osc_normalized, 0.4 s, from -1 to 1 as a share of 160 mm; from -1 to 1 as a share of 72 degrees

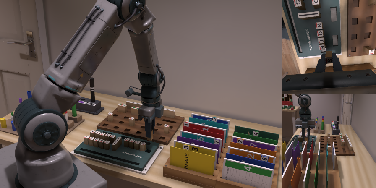R 496 40 890, 1 0 -100, 92 39 1, 17. Base. Camera -271 -719 1532, 63 66 -41, 73 -69 1

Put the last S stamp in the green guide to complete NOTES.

[-0.063, -0.042, -0.169, 0.000, 0.000, 0.000, 0.82, 0.000, 0.000, 0.000]
